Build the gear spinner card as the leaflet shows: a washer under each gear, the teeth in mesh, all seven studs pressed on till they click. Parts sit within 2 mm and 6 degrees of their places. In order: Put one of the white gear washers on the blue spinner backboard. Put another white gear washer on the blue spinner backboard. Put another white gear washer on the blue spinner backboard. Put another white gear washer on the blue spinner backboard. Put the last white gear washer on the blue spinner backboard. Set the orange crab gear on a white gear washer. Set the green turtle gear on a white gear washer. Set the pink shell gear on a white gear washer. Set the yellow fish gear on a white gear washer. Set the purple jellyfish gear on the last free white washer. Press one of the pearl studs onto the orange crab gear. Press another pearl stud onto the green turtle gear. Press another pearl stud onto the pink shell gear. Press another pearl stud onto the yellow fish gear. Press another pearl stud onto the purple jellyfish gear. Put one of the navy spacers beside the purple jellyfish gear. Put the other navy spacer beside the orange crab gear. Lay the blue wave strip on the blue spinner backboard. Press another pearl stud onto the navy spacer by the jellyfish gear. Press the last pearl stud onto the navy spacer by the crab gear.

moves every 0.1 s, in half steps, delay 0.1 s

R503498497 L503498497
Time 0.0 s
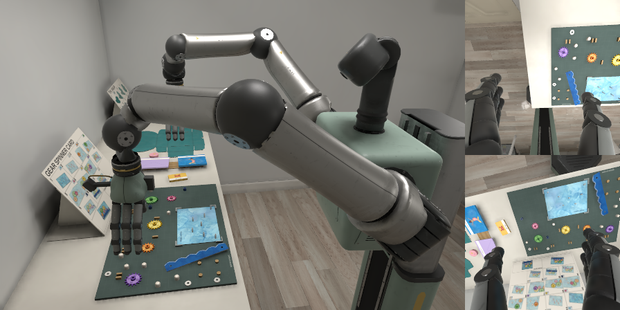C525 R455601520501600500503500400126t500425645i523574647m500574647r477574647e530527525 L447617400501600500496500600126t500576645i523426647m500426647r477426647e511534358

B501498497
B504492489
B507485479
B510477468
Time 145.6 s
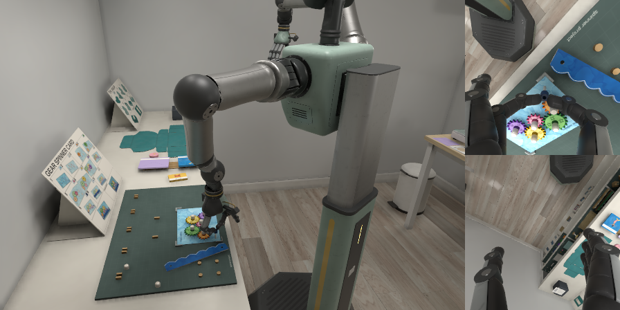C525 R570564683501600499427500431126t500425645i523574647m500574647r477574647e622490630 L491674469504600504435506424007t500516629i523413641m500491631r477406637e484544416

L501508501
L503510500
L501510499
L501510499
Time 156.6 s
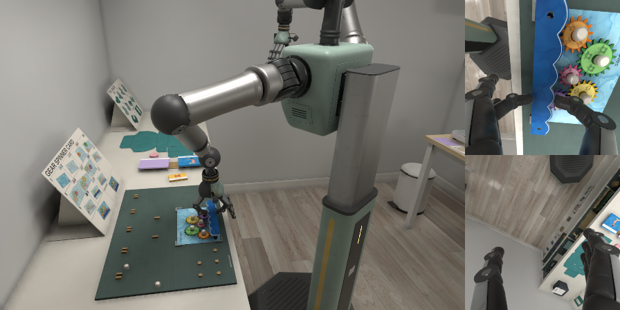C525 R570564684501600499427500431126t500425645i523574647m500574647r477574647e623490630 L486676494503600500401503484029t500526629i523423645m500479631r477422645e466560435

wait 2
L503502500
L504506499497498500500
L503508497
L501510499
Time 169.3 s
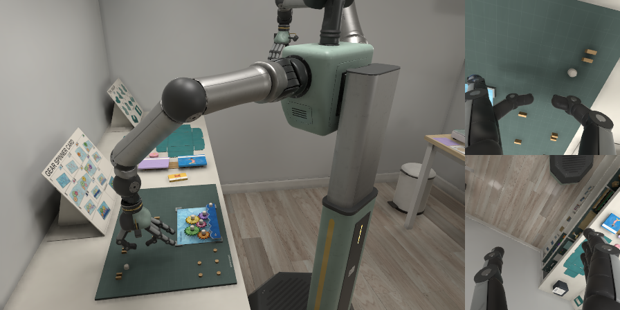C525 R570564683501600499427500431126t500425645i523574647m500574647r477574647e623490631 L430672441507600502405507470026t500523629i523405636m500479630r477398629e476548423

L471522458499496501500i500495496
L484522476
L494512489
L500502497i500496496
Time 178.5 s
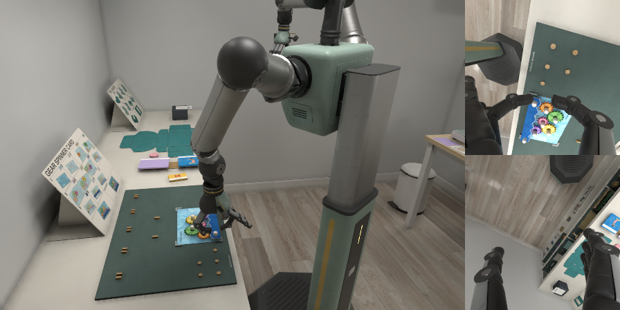C525 R570564683501600499427500431126t500425645i523574647m500574647r477574647e622490631 L492658447504600502406505468026t500522628i523398629m500479630r477402633e508525407

hold
hold
hold
hold
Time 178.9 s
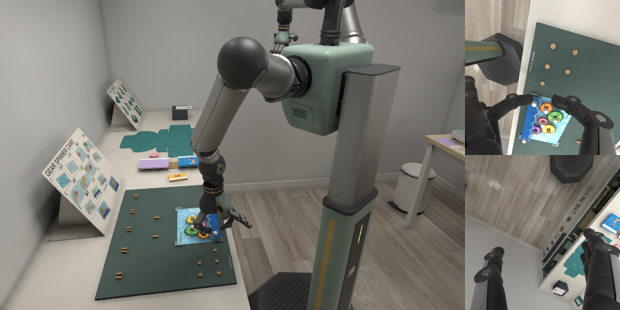C525 R570564683501600499427500431126t500425645i523574647m500574647r477574647e622490631 L492658447504600502406505468026t500522628i523398629m500479630r477402633e508525407

hold
hold
hold
hold
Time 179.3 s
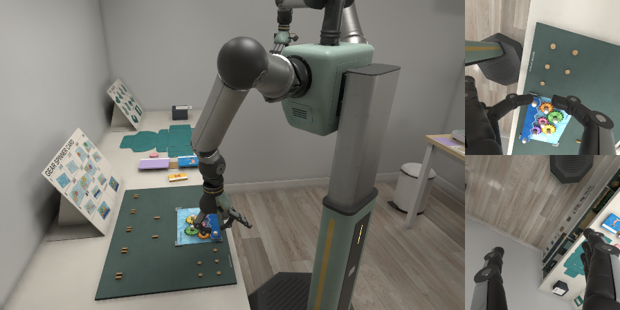C525 R570564683501600499427500431126t500425645i523574647m500574647r477574647e622490631 L492658447504600502406505468026t500522628i523398629m500479630r477402633e508525407

done
